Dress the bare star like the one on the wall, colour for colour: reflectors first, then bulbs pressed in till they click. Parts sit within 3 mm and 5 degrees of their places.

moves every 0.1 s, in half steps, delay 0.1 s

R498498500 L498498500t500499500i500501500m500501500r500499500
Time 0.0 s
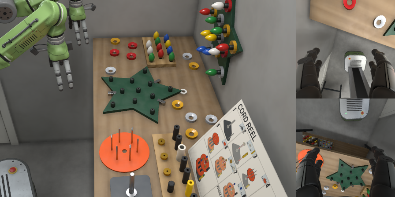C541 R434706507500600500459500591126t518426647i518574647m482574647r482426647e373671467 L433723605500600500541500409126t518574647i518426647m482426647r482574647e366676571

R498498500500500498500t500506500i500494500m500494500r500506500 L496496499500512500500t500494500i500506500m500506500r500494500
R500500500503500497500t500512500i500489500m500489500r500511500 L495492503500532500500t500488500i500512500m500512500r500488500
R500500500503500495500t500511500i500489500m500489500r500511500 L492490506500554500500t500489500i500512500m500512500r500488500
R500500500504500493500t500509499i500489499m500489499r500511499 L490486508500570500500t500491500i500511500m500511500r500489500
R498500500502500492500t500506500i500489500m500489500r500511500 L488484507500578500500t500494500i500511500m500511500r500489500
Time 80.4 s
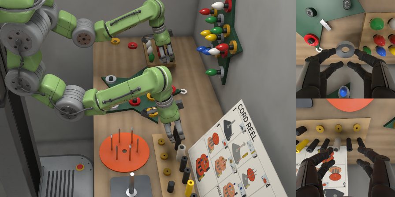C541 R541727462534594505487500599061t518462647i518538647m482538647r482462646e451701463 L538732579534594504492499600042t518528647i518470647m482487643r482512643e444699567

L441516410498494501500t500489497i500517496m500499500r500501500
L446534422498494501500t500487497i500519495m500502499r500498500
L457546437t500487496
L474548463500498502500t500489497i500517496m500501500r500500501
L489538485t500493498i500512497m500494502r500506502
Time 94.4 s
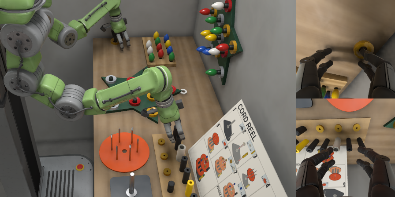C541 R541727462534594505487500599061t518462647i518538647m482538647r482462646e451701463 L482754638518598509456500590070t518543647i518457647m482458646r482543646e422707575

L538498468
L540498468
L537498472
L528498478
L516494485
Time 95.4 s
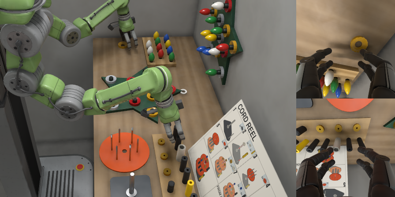C541 R541727462534594505487500599061t518462647i518538647m482538647r482462646e451701463 L492748633518598508463499593070t518543647i518457647m482458646r482543646e426705576

L481496528500514500500
L491500514
L497500503500502500500
hold
L499500498
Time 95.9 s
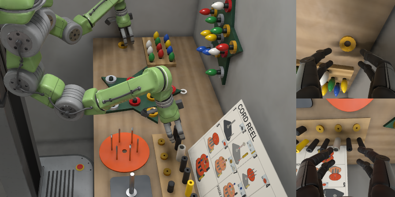C541 R541727462534594505487500599061t518462647i518538647m482538647r482462646e451701463 L489747639519598506471500596070t518543647i518457647m482458646r482543646e427704579

hold
hold
L493506504t500497499i500502499m500503500r500497500
L488514507t500495499i500505499m500504500r500495500
L490524506t500495500i500505500
L496528501i500505500m500505500r500495500
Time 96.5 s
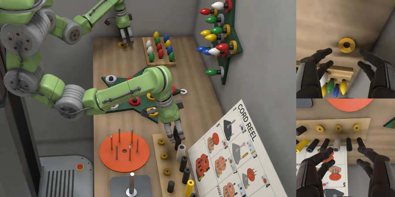C541 R541727462534594505487500599061t518462647i518538647m482538647r482462646e451701463 L488748639519598505471500596068t518542647i518458647m482459646r482542646e427704579

L498528500i500502500m500501500r500499500
L499522498
L499512498
Li500499500
hold
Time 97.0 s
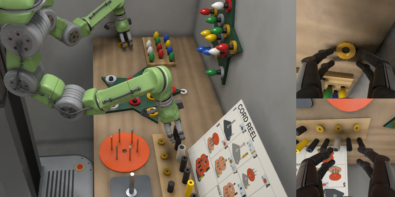C541 R541727462534594505487500599061t518462647i518538647m482538647r482462646e451701463 L487755640519598505471500596059t518538647i518463646m482462646r482538646e426706579

L498498500
Lt500497500i500503500m500503500r500497500
Lt500491500i500508500m500508500r500492500
Lt500488500i500512500m500512500r500488500
Lt500498500i500502500m500502500r500498500
Lt500495499i500508499m500507499r500493499
Lt500491497i500514497m500512497r500488497
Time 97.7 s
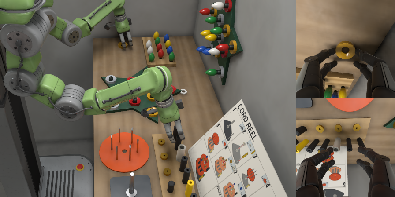C541 R541727462534594505487500599061t518462647i518538647m482538647r482462646e451701463 L488755640519598505471500596045t518530647i518469647m482471646r482529646e426706579

L499496498t500488497i500518496m500516496r500484496
L503476488500504500500
L510454474500510500500t500486497i500519495m500509498r500491498
L524444448500520500500
L535450422500530500500
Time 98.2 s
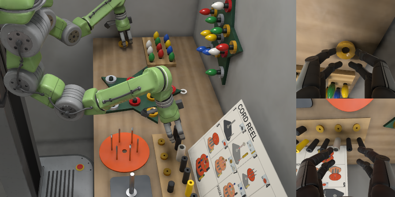C541 R541727462534594505487500599061t518462647i518538647m482538647r482462646e451701463 L489750637519598505474500597043t518529646i518470646m482485643r482514643e426705578

L543460405500534500500i500519495m500501500r500499500
L546470400500536500500
L548478400498536500500
L548480400498538500500
L546478400498538500500
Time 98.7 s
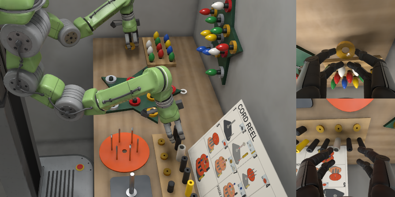C541 R541727462534594505487500599061t518462647i518538647m482538647r482463646e451701463 L498741617519598501499499600042t518529647i518470646m482488642r482512642e426702573

L546480400498536500500
L546484398498536500500
L546490400498536500500
L544508410498534500500
L537528422498530500500
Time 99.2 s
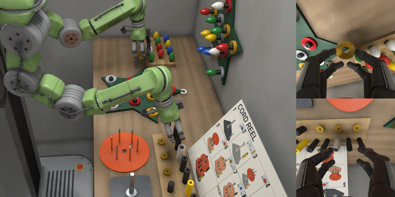C541 R541727462534594505487500599061t518462647i518538647m482538647r482462646e451701463 L512737589518598494534499594042t518529647i518470646m482488642r482512642e431700569

L522538452498518500500
L506536483
L498522500
hold
hold
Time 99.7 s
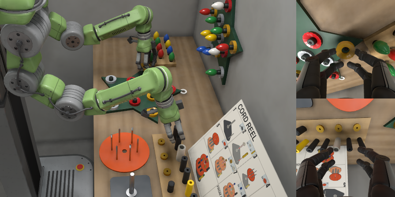C541 R542727462534594505487500599061t518462647i518538647m482538647r482462646e451701463 L517745578517598491547500588042t518529647i518470646m482488642r482512642e433702568

L498500500
L498500500
hold
hold
L498502500
L498508500
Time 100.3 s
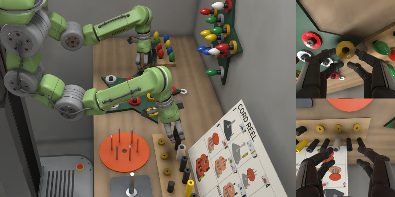C541 R541727462534594505487500599061t518462647i518538647m482538647r482462646e451701463 L517745578517598491547500588042t518529647i518470646m482488642r482512642e433702568

L498516501
L498522501
L500524500500500498500
L498524500
hold
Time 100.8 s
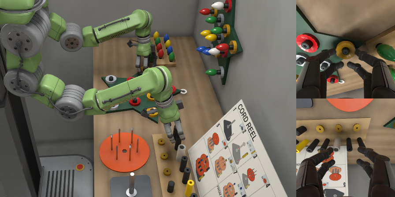C541 R541727462534594505487500599061t518462647i518538647m482538647r482462646e451701463 L517750578517598491547500588042t518529647i518470646m482488642r482512642e432704567

L498504500
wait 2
Lt500490497i500514496
L498500500t500497499i500505499
Lt500501500i500499500
Lt500501500i500499500m500498500r500502500
L498498501t500501500i500498500m500497500r500503500
L498494501t500502500i500498500m500496500r500504500
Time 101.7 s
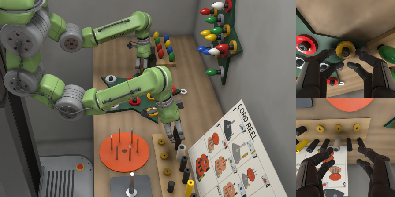C541 R541727462534594505487500599061t518462647i518538647m482538647r482462646e451701463 L517751578518598491547500588046t518530647i518469646m482488642r482512642e432705567

L500474502t500506500i500494500m500491502r500509502
L501452504499502498500t500510500i500490500m500480503r500520503
L502430517497506495500t500507500i500493500m500480504r500520504
L504422534495508495500t500502500i500497500m500484503r500516503
L509432558494512490500i500501500m500492501
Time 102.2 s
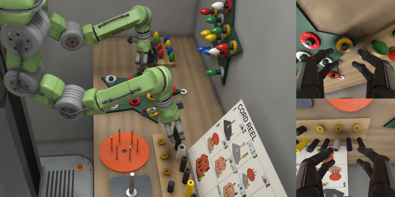C541 R541727462534594505487500599061t518462647i518538647m482538647r482462646e451701463 L517743579519598490549500587063t518539647i518461647m482471645r482529645e433702568

L515454577493516488500i500502500m500496500r500504500
L519476585493516488500m500498500r500502500
L522494575493514488500
L517510543496510493500
L510518511
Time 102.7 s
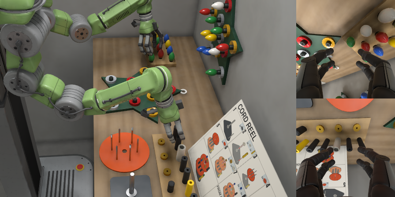C541 R541727462534594505487500599061t518462647i518538647m482538647r482462646e451701463 L522732597526594480559500581061t518538647i518462647m482462646r482537647e440698577

L503514495
hold
L499500498
hold
hold
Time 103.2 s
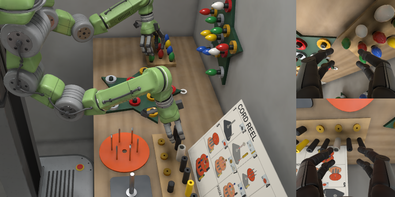C541 R541727462534594505487500599061t518462647i518538647m482538647r482462646e451701463 L524735598527594479561500579060t518538647i518462647m482462647r482537647e441698578

hold
L500524500t500495500i500505500m500505500r500495500
L500546498
L499550498t500495500i500505500m500505500r500495500
L498534500t500495500i500505500m500505500r500495500
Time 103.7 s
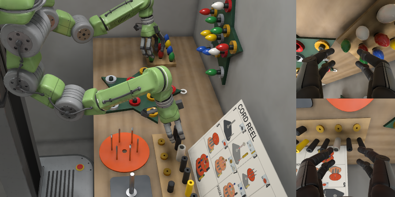C541 R541727462534594505487500599061t518462647i518538647m482538647r482462646e451701463 L524740598527594479561500579054t518535647i518465647m482465647r482535647e441700577

L498516501t500498500i500501500m500501500r500499500
L498504500t500495499i500506499m500506499r500494499
Lt500498500i500502500m500502500r500498500
Lt500496499i500505499m500505499r500495499
Lt501500500i500501500m500500501r500500501
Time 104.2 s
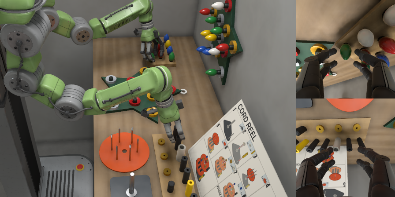C541 R541727462534594505487500599061t518462647i518538647m482538647r482462646e451701463 L524745598527594479561500579043t518529646i518470646m482471646r482529646e440702577

Lt500501500
Lt500495500i500504500m500504500r500496500
Lt500489500i500510501m500510500r500489500
Lt500491501i500508501m500509500r500492500
Lt500497499i500506499m500507498r500493498
Lt500495497i500510496m500511496r500489496
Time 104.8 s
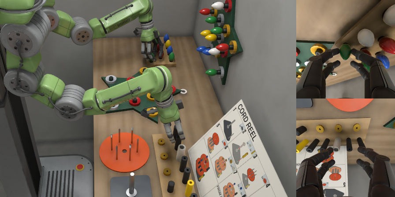C541 R541727462534594505487500599061t518462647i518538647m482538647r482462646e451701463 L524745598527594479561500579027t519520647i518478647m482479647r482521647e440702577

Lt500492496i500513495m500513495r500487495
L498496500t500491497m500510497
L498490500t500491498
L498486500i500512497r500497500
L498482500m500501500
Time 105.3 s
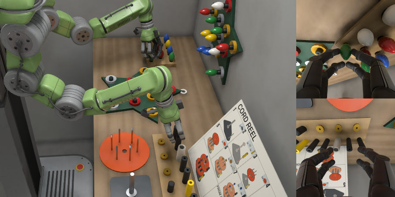C541 R541727462534594505487500599061t518462647i518538647m482538647r482462646e451701463 L524744598527594479561500580024t518520646i518480646m482492642r482508642e440702577

L498478500t500491497
L498472500
L498468500
L498462500
L499466479
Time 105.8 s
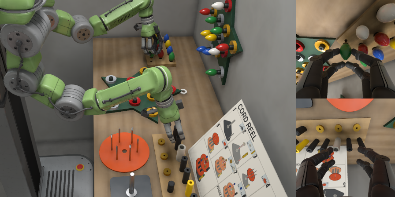C541 R541727462534594505487500599061t518462647i518538647m482538647r482462646e451701463 L524738598527594479561500580024t518519646i518480646m482492642r482507643e441700577

L501474445
L500484414
L501490398
L501494389
L501496389498500500500
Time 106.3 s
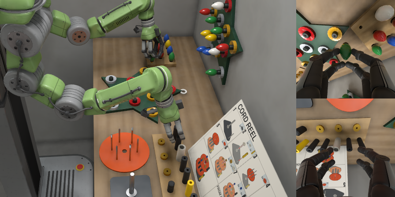C541 R541727462534594505487500599061t518462647i518538647m482538647r482462646e451701463 L525733580527594480561500580024t518519646i518480646m482492642r482507643e438699572

L501498391
L500498393e492508472
Re502500500 L500498393e500510473
L501498391
L502498394
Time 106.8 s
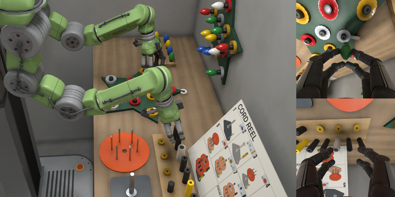C541 R541727462534594505487500599061t518462647i518538647m482538647r482462646e451701463 L525732552527594480560500580024t518519646i518480646m482492642r482507643e436700564

L501502400
L500510422
L499520459
L497522487
L498512500
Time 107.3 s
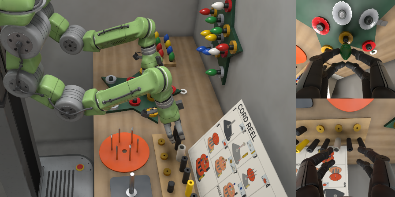C541 R541727462534594505487500599061t518462647i518538647m482538647r482462646e451701463 L526735533527594480560500580024t518519646i518480646m482492642r482507643e437701559

L498504501
hold
hold
L498506501
L500514502
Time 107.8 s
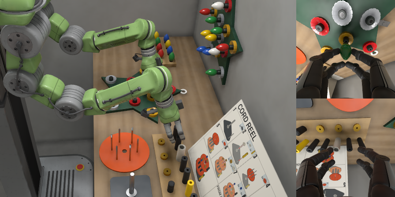C541 R541727462534594505487500599061t518462647i518538647m482538647r482462646e451701463 L526736533527594479561500580024t518519646i518480646m482492642r482507643e436702559

L500520502
L500520502
L498514501
hold
hold
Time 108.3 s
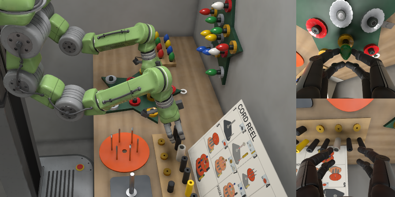C541 R541727462534594505487500599061t518462647i518538647m482538647r482462646e451701463 L526741533527594479561500580024t518519646i518480646m482492642r482507643e436703559

L498510501t500487495i500519493m500507497r500494497
L498520501t500473486i500538479m500525485r500476484
L498526501t500461474i500553459m500540467r500461466
L496532501t500459471i500556454m500541463r500459462
L496532501t500458472i500556454m500541463
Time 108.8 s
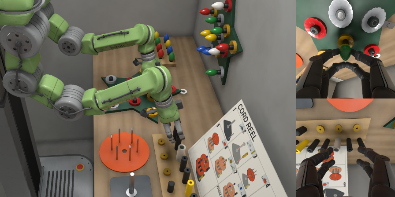C541 R541726462534594505487500599061t518462647i518538647m482538647r482462646e451701463 L526742533528594479560500580021t518517645i518480645m482495641r482505641e436703559

Lt500459472
L495520503
L495512503
L496510501
hold
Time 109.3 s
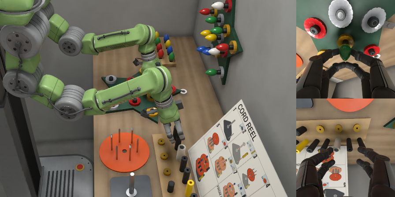C541 R541727462534594505487500599061t518462647i518538647m482538647r482462646e451701463 L526742533527594479560500580021t518517644i518480645m482496641r482504641e436703559

hold
L493500503
L496492501
L496492501
hold
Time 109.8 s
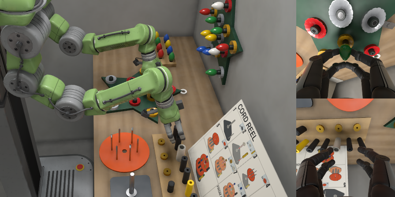C541 R542727462534594505487500599061t518462647i518538647m482538647r482462646e451701463 L526742533527594479560501580021t518517644i518480645m482496641r482504641e436703559

hold
L496496501t500467481i500547469m500533475r500467475
L496498501t500488495i500519493m500513493r500487493
Lt500501500i500500501m500500501r500500501
Lt500501500i500499500m500499500r500501500
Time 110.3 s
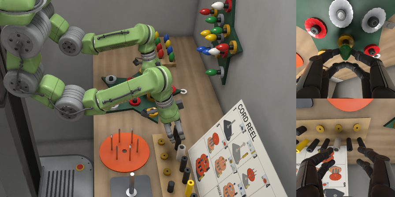C541 R541727462534594505487500599061t518462647i518538647m482538647r482462646e451701463 L526742533527594479560500580022t518518645i518480646m482495641r482505641e435703559

Lt500501500i500498500m500499500r500501500
L497494503t500501499i500498499m500499499r500501499
L500468508t500505500i500495500m500493501r500507501
L502442517t500513501i500488500m500480503r500519503
L512430544t500511501i500490500m500479504r500521504
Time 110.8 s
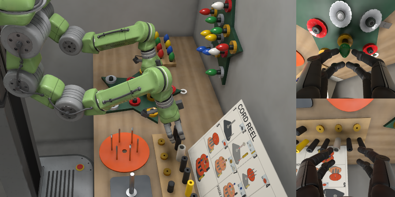C541 R541727462534594505487500599061t518462647i518538647m482538647r482462646e451701463 L526738534527594479561500580032t518523645i518475646m482490642r482510642e436702559

L520436574t500506501i500494500m500483503r500517503
L528458599m500490502r500510502
L532482610r500505501
L533498614
L533504616
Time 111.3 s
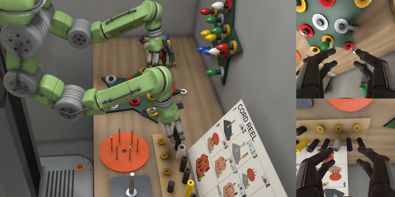C541 R541727462534594505487500599061t518462647i518538647m482538647r482462646e451701463 L533727556527594479561501580048t518532646i518467646m482469646r482531646e443697564

L531508614r500501500
L531508614
L531508614
L531510612
L532512608
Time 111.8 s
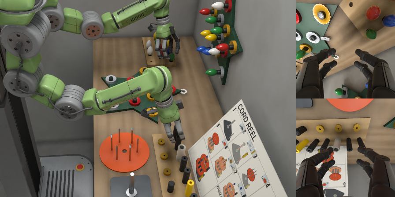C541 R541727462534594505487500599061t518462647i518538647m482538647r482462646e451701463 L541729585526594478561501579048t518532646i518467646m482469646r482532646e453693575

L533516598
L527522562
L518526521
L509518498
L501506494
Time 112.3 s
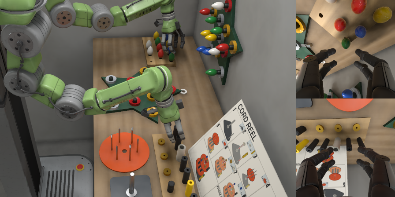C541 R542727462534594505487500599061t518462647i518538647m482538647r482462646e451701463 L548735602526594478561501579048t518532646i518467646m482469646r482532646e462689585

hold
hold
hold
hold
L499526498t500495500i500505500m500505500r500495500
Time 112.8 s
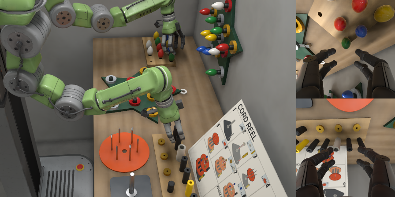C541 R541727462534594505487500599061t518462647i518538647m482538647r482462646e451701463 L549735602527594479561500580048t518532646i518467646m482469646r482532646e462689584

L501548496t500489500i500510500m500511500r500489500
L499552498t500488500i500511500m500512500r500488500
L498532500t500490500i500511500m500511500r500489500
L496516501t500495500i500504500m500505500r500495500
L498504500t501500500i500500501m500503500r500496500
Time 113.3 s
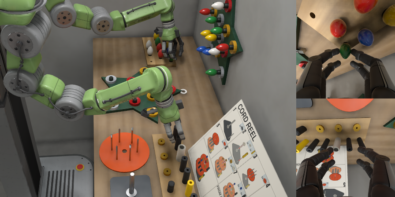C541 R542727462534594505487500599061t518462647i518538647m482538647r482462646e451701463 L549745601527594479561501580025t518519647i518478646m482481647r482519646e461692584

Lt501497499i500504499m500503499r500497499
Lt500494498i500510497m500508497r500492497
L498494500t500490496i500514495m500512495r500489495
L498488500
L498482500t500490497i500514496r500494498
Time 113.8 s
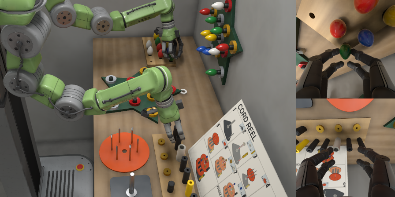C541 R541727462534594505487500599061t518462647i518538647m482538647r482462646e451701463 L549744602527594479561500580024t518518646i518479646m482491643r482510643e461692584

L496478499
L496474499m500502500
L498470500
L500464500
L496462493
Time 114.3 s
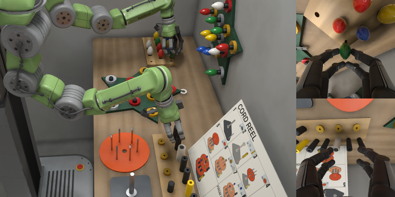C541 R541727462534594505487500599061t518462647i518538647m482538647r482462646e451701463 L549739602527594479560500580023t518518646i518479646m482493643r482507642e461691584

L475468467
L449480437
Re502498500 L432490414e439542453
L428494405
L426496405
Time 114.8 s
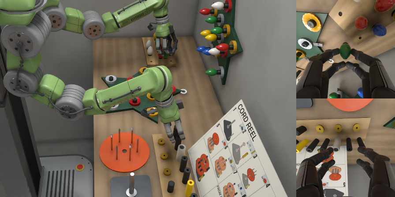C541 R541727462534594505487500599061t518462647i518538647m482538647r482462646e451701463 L539733589528594480560500580023t518518647i518479646m482493643r482507643e453694578

L427498407
L427500407
L427500407
L426500405
L426500405
